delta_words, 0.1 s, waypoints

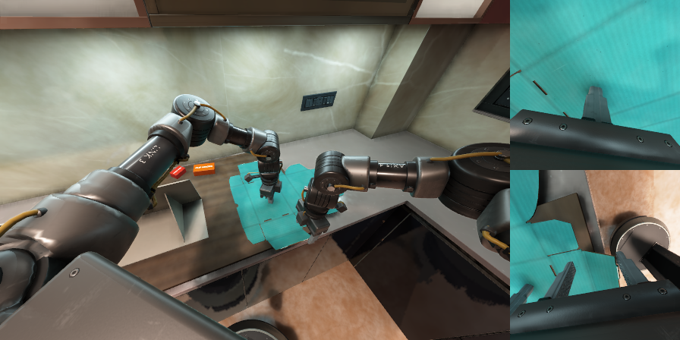R 177 558 308, -1 100 4, 32 4 -95, 71. L 69 587 462, 10 99 -2, 35 -2 93, 0. Base. Head 22 42. Camera 615, 0 67 75, 100 0 0

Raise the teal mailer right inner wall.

R left 4 up 8 away 17 tipnear 2 tipright 1 close 1 L right 2 down 14 tipnear 1 open 1 B500500500 E496500
